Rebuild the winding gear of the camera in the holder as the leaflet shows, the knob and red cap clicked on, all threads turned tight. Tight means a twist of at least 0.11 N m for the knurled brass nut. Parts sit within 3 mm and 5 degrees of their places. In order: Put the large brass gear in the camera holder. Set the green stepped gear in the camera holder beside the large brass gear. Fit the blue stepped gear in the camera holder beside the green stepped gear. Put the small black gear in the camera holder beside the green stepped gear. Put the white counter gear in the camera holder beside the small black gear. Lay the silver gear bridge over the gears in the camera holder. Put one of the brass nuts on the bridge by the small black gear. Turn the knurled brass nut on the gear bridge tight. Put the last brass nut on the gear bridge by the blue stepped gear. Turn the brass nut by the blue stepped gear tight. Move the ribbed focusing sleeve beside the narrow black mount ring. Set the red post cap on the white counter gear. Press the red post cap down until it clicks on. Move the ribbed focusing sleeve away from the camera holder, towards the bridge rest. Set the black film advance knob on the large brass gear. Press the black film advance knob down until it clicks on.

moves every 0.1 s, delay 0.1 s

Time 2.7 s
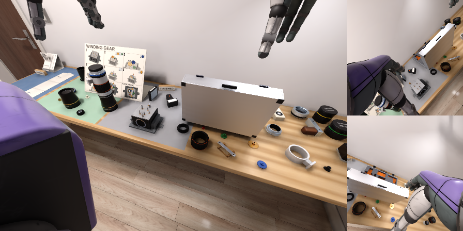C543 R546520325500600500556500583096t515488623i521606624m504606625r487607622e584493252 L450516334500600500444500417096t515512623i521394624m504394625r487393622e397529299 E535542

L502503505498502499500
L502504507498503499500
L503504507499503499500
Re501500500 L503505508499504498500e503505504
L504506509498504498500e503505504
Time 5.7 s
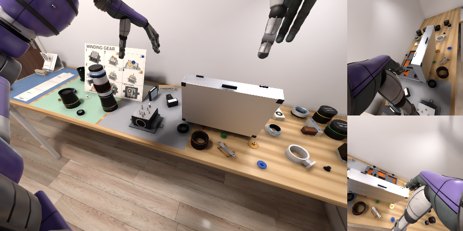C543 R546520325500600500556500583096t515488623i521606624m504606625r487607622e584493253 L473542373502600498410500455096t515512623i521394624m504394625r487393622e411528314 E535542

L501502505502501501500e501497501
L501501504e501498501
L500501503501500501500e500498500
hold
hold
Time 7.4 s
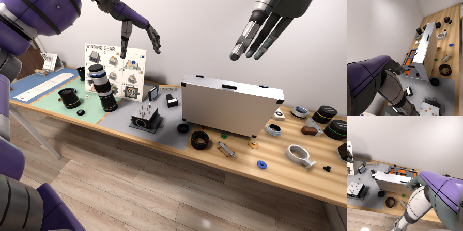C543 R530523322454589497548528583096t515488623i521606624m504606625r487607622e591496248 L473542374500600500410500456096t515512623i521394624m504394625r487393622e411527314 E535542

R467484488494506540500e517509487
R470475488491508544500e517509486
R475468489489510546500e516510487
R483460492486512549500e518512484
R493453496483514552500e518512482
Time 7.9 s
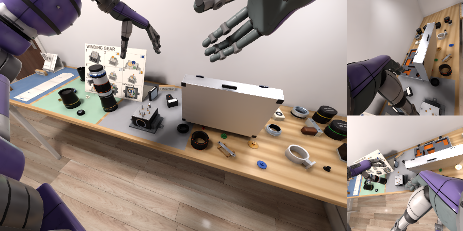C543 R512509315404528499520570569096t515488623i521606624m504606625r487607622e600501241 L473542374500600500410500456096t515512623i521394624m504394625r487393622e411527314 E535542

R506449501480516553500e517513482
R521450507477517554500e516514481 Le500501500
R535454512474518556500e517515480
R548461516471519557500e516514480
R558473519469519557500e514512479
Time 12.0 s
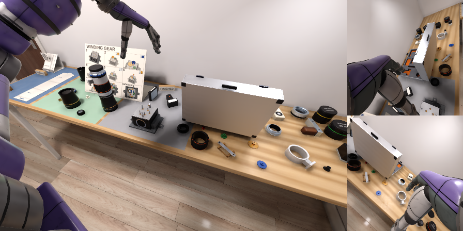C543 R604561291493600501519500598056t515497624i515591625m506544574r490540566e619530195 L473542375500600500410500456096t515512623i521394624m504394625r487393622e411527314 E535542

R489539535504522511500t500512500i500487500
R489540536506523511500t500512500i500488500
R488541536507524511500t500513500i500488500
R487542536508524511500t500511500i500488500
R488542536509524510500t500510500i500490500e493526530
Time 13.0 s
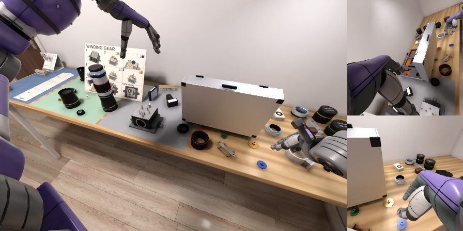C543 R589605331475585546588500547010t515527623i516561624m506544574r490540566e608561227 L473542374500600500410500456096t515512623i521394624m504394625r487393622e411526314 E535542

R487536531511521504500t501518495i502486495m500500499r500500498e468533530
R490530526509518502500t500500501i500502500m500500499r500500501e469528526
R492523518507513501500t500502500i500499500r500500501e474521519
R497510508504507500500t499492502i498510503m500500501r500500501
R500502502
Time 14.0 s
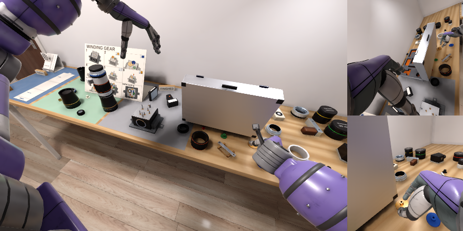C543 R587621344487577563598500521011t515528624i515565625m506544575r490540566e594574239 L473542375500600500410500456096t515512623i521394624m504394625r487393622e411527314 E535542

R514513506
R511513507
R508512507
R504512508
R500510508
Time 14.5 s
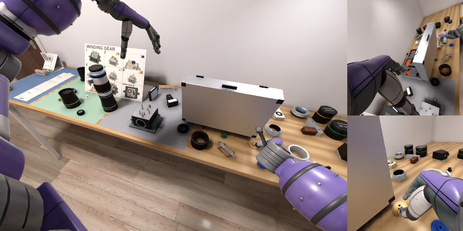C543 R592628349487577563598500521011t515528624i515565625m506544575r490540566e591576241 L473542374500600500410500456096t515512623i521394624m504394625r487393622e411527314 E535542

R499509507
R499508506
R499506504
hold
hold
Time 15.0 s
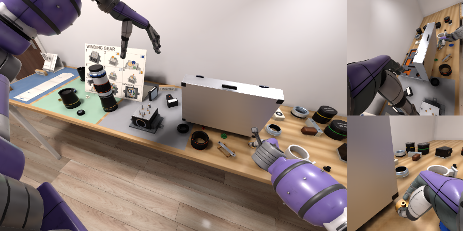C543 R591631351487577563598500521011t515528624i515565625m506544575r490540566e587577244 L473542375500600500410500456096t515512623i521394624m504394625r487393622e411526314 E535542

hold
Rt500502500i500498500
Rt500504500i500496500
hold
Rt500504500i500496500
Rt501500500i500499500
Rt501504499i501496499m500500499r500500499
Rt501507498i501493498m500500497r500500497
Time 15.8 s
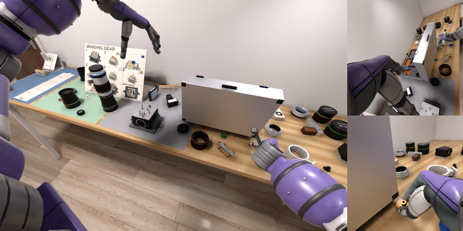C543 R591631351487577563598500521007t515530624i515562626m506544574r490540566e587577244 L473542375500600500410500456096t515512623i521394624m504394625r487393622e411527314 E535542

Rt500507498i501494498
Rt500508498i501493498m500500497r500500497
Rm500500497r500500497
Rt501508498m500500497
Rt501506499i501496499
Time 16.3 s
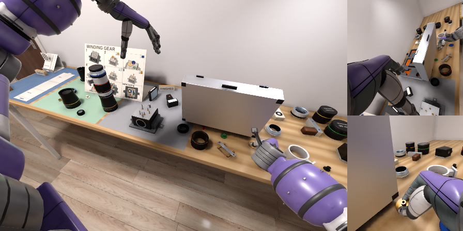C543 R591631351487577563598500521007t515531624i516560625m507544569r490540561e587577244 L473542375500600500410500456096t515512623i521394624m504394625r487393622e411526314 E535542

Rt500502500i500499500m500500501r500500501
Rt500499500i500501500m500500502
Rt500498500i500501500
Rt500497500i500502500
hold
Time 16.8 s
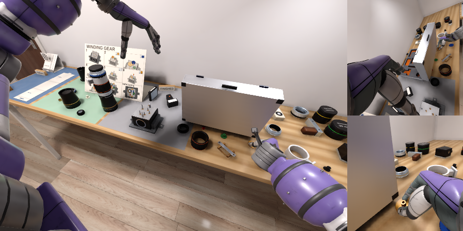C543 R591631351487577563598500521010t515528625i516563625m507544571r490540562e587577244 L473542374500600500410500456096t515512623i521394624m504394625r487393622e411527314 E535542

Rt500499500i499503500m500500501r500500502
Rm500500502r500500503
hold
Rm500500502r500500502
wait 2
R501494496500500501500e508495497
R502489492
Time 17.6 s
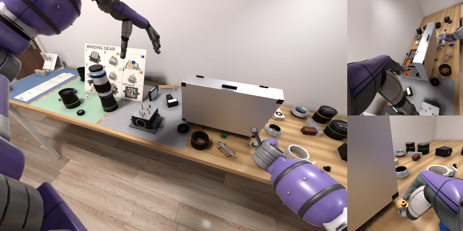C543 R591629350486576563598500521012t515528625i515565625m507544574r490540566e589576243 L473542374500600500410500456096t515512623i521394624m504394625r487393622e411526314 E535542

R501486490
R497486489
R492485490
R487485492
R484485492
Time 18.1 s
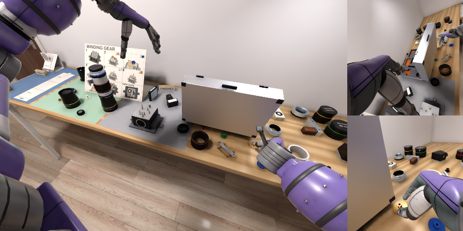C543 R588622345486576563598500521012t515528625i515565625m507544574r490540566e594574239 L473542374500600500410500456096t515512623i521394624m504394625r487393622e411526314 E535542

R485487493
R491493496
hold
hold
hold
R506505503
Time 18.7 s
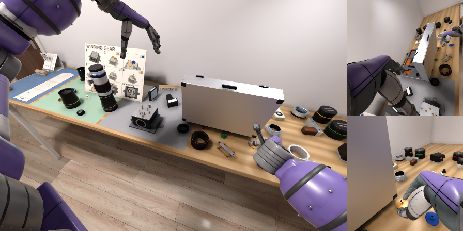C543 R584619343486576563598500521012t515528625i515565625m507544574r490540566e594574238 L473542374500600500410500456096t515512623i521394624m504394625r487393622e411526314 E535542

R512510506e500498503
R515513507
R514513507
R511512507
R507512508
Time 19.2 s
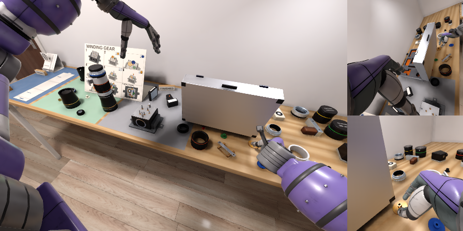C543 R591625347486577563598501521012t515528625i515565625m507544574r490540566e593574240 L473542374500600500410500456096t515512623i521394624m504394625r487393622e411526314 E535542

R504511508
R501510508
R499510508
R498509507
R499505504
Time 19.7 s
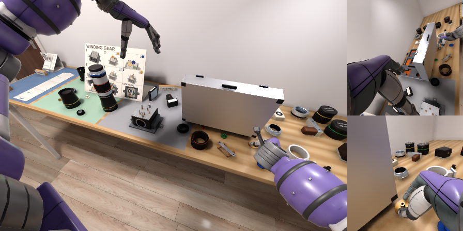C543 R591631351486577563598500521012t515528625i515565625m507544574r490540566e588576244 L473542374500600500410500456096t515512623i521394624m504394625r487393622e411526314 E535542

hold
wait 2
Rt500506500i500495500
hold
Rt500506500i500495500
Rt500502499i500499499
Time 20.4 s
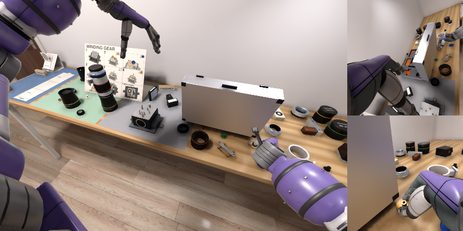C543 R591631351486576563598500521007t515531625i515562626m507544574r490540566e588576244 L473542374500600500410500456096t515512623i521394624m504394625r487393622e411526314 E535542

Rt501506498i501494498m500500499r500500499
Rt501508497i501492497m500500497r500500497
Ri501493498
Rt501507498i501494499m500500497r500500497
Rt500501500i500500501m500500497r500500497
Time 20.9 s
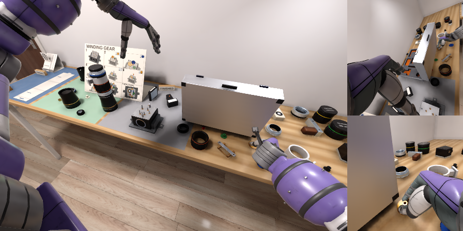C543 R591631351486576563598500521000t516538623i516555624m507544571r490540563e588576244 L473542374500600500410500456096t515512623i521394624m504394625r487393622e411526314 E535542

Ri500502501m500500497r500501498
Ri500501500
Rt500501500i500499499
Rt500499501i500500501m499499506r500499506
Rt500501501i500500501
Rt500492501i499509501
Rt500492500
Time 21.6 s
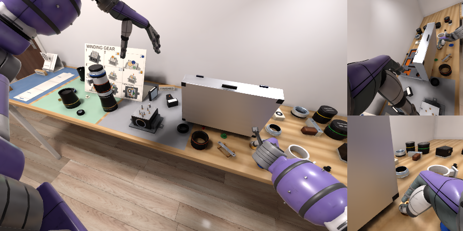C543 R591631351486577563598500521000t515535624i516558625m506543574r490540566e588576244 L473542374500600500410500456096t515512623i521394624m504394625r487393622e411526314 E535542

Rt500493500
hold
hold
hold
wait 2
R501495495
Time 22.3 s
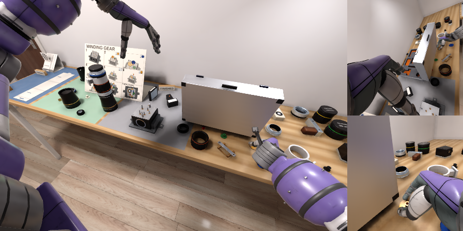C543 R591631351486577563598500521010t515529624i516565625m506543574r490540566e588576244 L473542374500600500410500456096t515512623i521394624m504394625r487393622e411526314 E535542

R502490491
R500487489e513494490
R497486489
R492485490
R487485491
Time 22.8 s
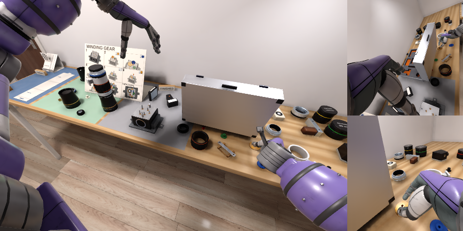C543 R590624346486576563598500521010t515529624i516565625m506543574r490540566e593574239 L473542374500600500410500456096t515512623i521394624m504394625r487393622e411526314 E535542

R485485492
R485487494
R491492496
hold
R500500500
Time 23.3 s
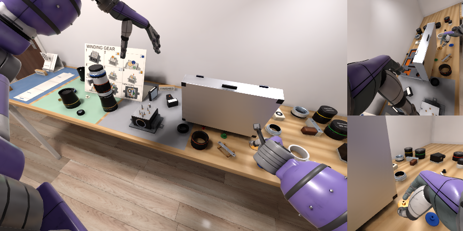C543 R585619343486577563598500521010t515529624i516565625m506543574r490540566e595574238 L473542374500600500410500456096t515512623i521394624m504394625r487393622e411526314 E535542

hold
R500501501500500499500
R506506501
R512511502
R515513503
R514513503
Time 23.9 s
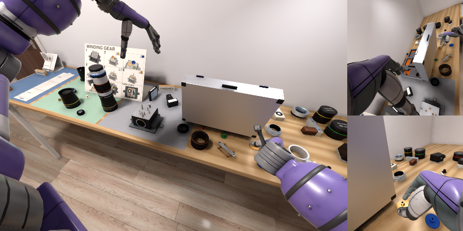C543 R589622344487577563598500521010t515529624i516565625m506543574r490540566e594575238 L473542374500600500410500456096t515512623i521394624m504394625r487393622e411526314 E535542

R511513504e498499503
R508512506
R504510508
R500511507
R499510507
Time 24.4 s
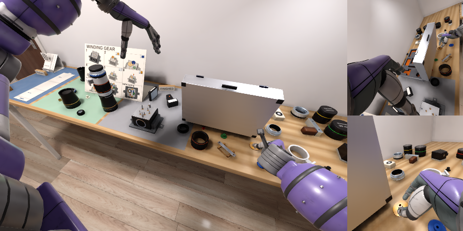C543 R592628347487577563598500521010t515529624i516565625m506543574r490540566e591576241 L473542374500600500410500456096t515512623i521394624m504394625r487393622e411527314 E535542

R498508507
R499504504
hold
R501500500
hold
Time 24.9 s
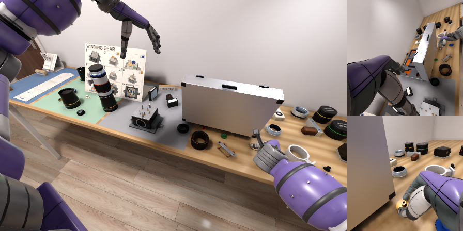C543 R592631349487577563598500521010t515529624i516565625m506543574r490540566e589576243 L473542374500600500410500456096t515512623i521394624m504394625r487393622e411526314 E535542

R500500500t500503500i500498500
Rt500505500i500496500
Rt500505500i500495500
Rt499500500i500495500
Rt500503499i500497499r500500499
Rt501508498i501494498m500500498r500500497
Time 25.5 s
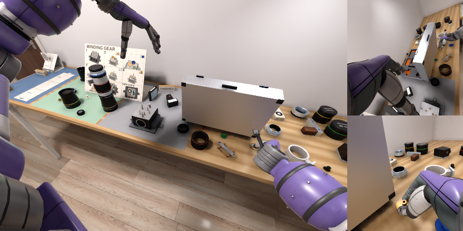C543 R592631349487577563598499521007t515530625i516561626m506543574r490540566e589576242 L473542374500600500410500456096t515512623i521394624m504394625r487393622e411526314 E535542

Rm501500497
Rt501509498i501494498r500500497
Ri501493498m500500497r500500497
Rm500500497r500500497
Rm500500497r500500497
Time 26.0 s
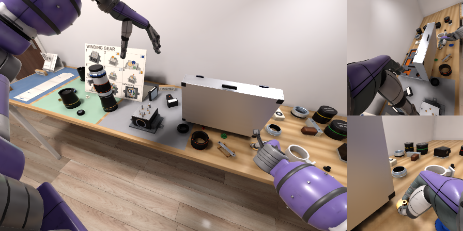C543 R592631349487577563598500521006t515531625i516560625m507543569r490540561e589576242 L473542374500600500410500456096t515512623i521394624m504394625r487393622e411527314 E535542

Rt500506499i500495499
Rt500502500i500498500m500500501r500500501
Rt500499500i500501500m500500502
Ri500502500
Rt500498500i500502500
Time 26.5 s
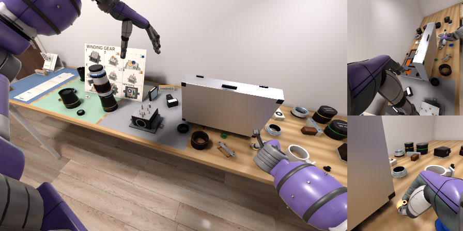C543 R592631349487577563598500521008t515530625i516562626m507543570r490540561e589576242 L473542374500600500410500456096t515512623i521394624m504394625r487393622e411526314 E535542

Rt500497500i500503500
Rm500500501r500500501
Rm500500502r500500503
Ri499501500r500500503
Ri499501500m500500502r500500503
Rt500501500m499500502
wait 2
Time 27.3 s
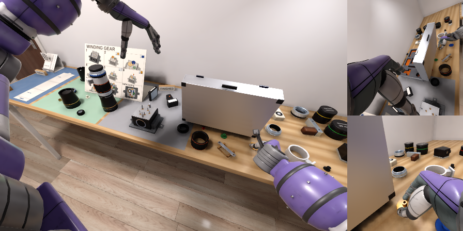C543 R592631349487577563598499521011t515528625i515565625m506543573r490540565e589576242 L473542374500600500410500456096t515512623i521394624m504394625r487393622e411527314 E535542

R501495496i500501500
R502490491
R501486489
R498485489
R492485491r500500501e510494493
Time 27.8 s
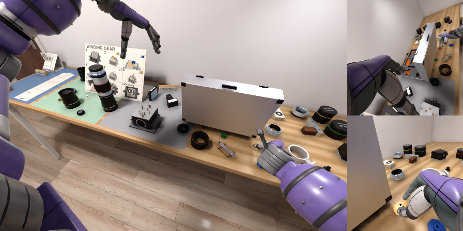C543 R592625344487577563598499521011t515529625i515566625m506543574r490540565e593575238 L473542374500600500410500456096t515512623i521394624m504394625r487393622e411526314 E535542

R486485492
R484485492m500500501
R485487493
R491492496
hold
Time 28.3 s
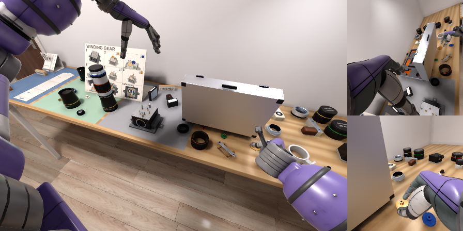C543 R585619341487577563598499521011t515529625i515566626m506543574r490540566e596574237 L473542374500600500410500456096t515512623i521394624m504394625r487393622e411526314 E535542

hold
R506506503500500501500
R512511505
R515513506
R515513506
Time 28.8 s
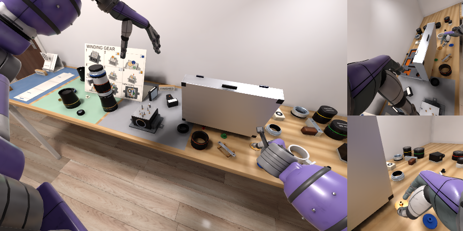C543 R590623343486577563598500521011t515529625i515566626m506543575r490540566e595575237 L473542374500600500410500456096t515512623i521394624m504394625r487393622e411526314 E535542

R511513506
R508512507
R504511508
R500510508
R498510508e494499509
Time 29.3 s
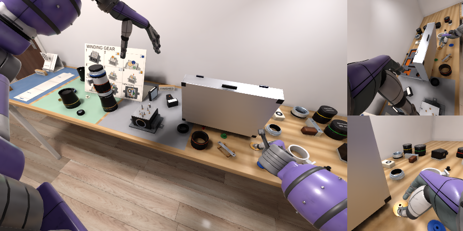C543 R593629347486577563598500521011t515529625i515566626m506543575r490540566e591576240 L473542374500600500410500456096t515512623i521394624m504394625r487393622e411526314 E535542

R499509507e494499508
hold
R499502501
hold
hold
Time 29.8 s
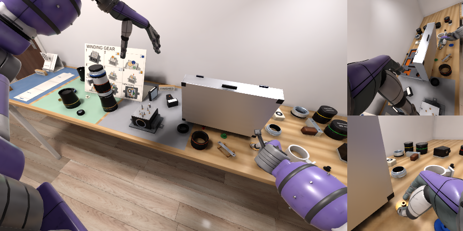C543 R592631349486576563598500521011t515529625i515566625m506543575r490540566e590576242 L473542374500600500410500456096t515512623i521394624m504394625r487393622e411526314 E535542

Rt500504500i500497500
Rt500506500i500495500
Rt500502500i500495500
Rt500501499i500494500
Ri501494500
hold
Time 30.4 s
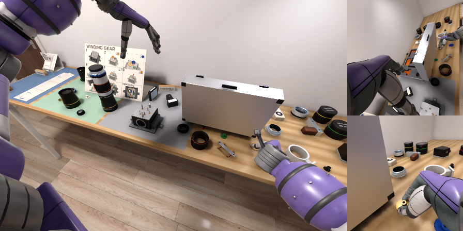C543 R592631349486576563598500521007t515529625i516560626m506543575r490540566e590576242 L473542374500600500410500456096t515512623i521394624m504394625r487393622e411526314 E535542

Rt500508498i500495498m500500499r500500499
Rt500512497i500493497m500500497r500500497
Rt500509498i500496498
Rt500508499m500500497r500500497
Rm500500497r500501497
Rm500500497
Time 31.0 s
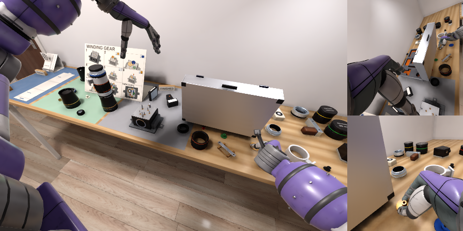C543 R592631349486576563598500521006t515530625i516559625m506544570r490541562e590576242 L473542374500600500410500456096t515512623i521394624m504394625r487393622e411526314 E535542

Rt500507498
Rt500505498i501497499
Rt500502500i500499500m500500501
Rt500499500i500501500
Rt500499500
Rt500498500i500502500
Rt500497500i499503500
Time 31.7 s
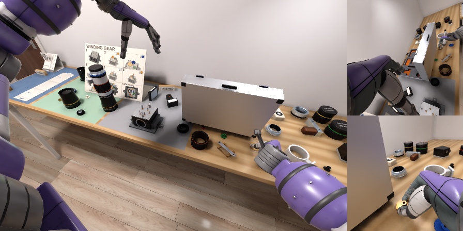C543 R592631349486577563598500521008t515529625i516560625m506544570r490541561e590576242 L473542374500600500410500456096t515512623i521394624m504394625r487393622e411526314 E535542

R500500500t500496500i499506500
Ri499506500
Rt500498500i499505500
Ri499504500
hold
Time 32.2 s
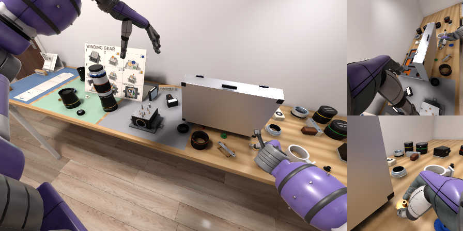C543 R592631349486577563598500521015t515525625i515566625m506544570r490541561e590576242 L473542374500600500410500456096t515512623i521394624m504394625r487393622e411526314 E535542

hold
hold
R501495496
R502489492i499500501
R501486490t500501500i500498501m500500501r500499502
